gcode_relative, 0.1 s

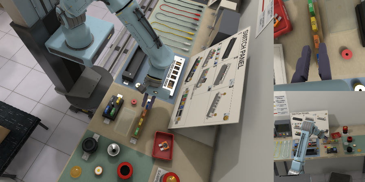R 569 -295 72, 0 -69 -73, -100 1 -1, 17. Camera 619 -590 715, -14 46 -88, 93 37 4

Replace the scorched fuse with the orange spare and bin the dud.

G91 G1 X0.6 Y-4.3 Z-6.4
